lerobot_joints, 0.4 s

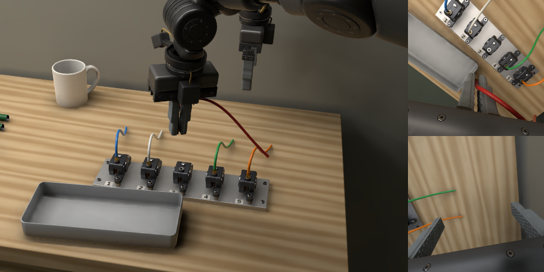R joints 111 -24 135 90 54 19 -155, 579 -257 151, 0 0 -100, 0 -100 0, 110. L joints 102 -10 -131 44 -61 36 90, 679 44 180, 8 -4 -100, -88 -48 -5, 7. Torso joints 808. Camera 507 918 753, 12 -82 -55, -99 -17 4
{"right_j1.pos": 111.4, "right_j2.pos": -23.5, "right_j3.pos": 135.2, "right_j4.pos": 90.3, "right_j5.pos": 53.6, "right_j6.pos": 19.3, "right_j7.pos": -155.3, "right_grip.pos": 100, "left_j1.pos": 102.3, "left_j2.pos": -10.3, "left_j3.pos": -131.1, "left_j4.pos": 43.9, "left_j5.pos": -60.6, "left_j6.pos": 36.0, "left_j7.pos": 90.2, "left_grip.pos": 6, "t1.pos": 807.6}

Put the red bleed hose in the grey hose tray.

{"right_j1.pos": 111.4, "right_j2.pos": -23.5, "right_j3.pos": 135.2, "right_j4.pos": 90.3, "right_j5.pos": 53.6, "right_j6.pos": 19.4, "right_j7.pos": -155.2, "right_grip.pos": 100, "left_j1.pos": 101.7, "left_j2.pos": -9.2, "left_j3.pos": -131.8, "left_j4.pos": 43.9, "left_j5.pos": -59.8, "left_j6.pos": 35.7, "left_j7.pos": 47.4, "left_grip.pos": 0, "t1.pos": 806.9}
